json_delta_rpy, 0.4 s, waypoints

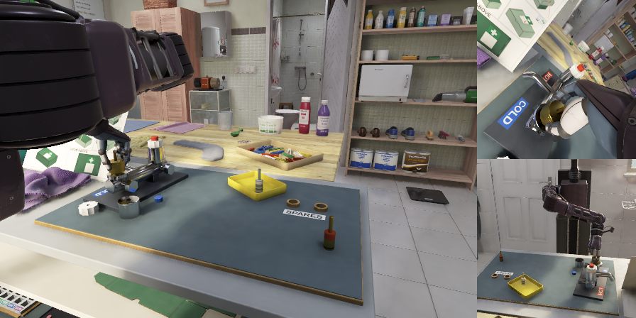R 514 135 911, 0 0 -100, 98 -18 0, 32, tips 9 17 104, 22 61 105, 6 64 105, -9 36 47, -18 35 43. Base. Camera -114 -383 1155, 92 26 -30, 27 -96 -1

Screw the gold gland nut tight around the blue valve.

{"arm": {"position": {"x": -0.7, "y": -1.8, "z": 0.2}, "rotation": {"roll": 0.0, "pitch": 0.1, "yaw": -22.7}, "grip": 0.22, "thumb": {"thumb_x": 13.9, "thumb_y": 35.1, "thumb_z": -15.1}, "index": {"index_x": -4.0, "index_y": -17.1, "index_z": -6.0}, "middle": {"middle_x": -1.4, "middle_y": -20.4, "middle_z": -7.6}, "ring": {"ring_x": -0.3, "ring_y": -0.6, "ring_z": 0.5}, "little": {"little_x": 0.3, "little_y": 0.0, "little_z": 0.0}}, "base": {"forward": 0.1, "left": 0.0, "turn_left": 0.0}}
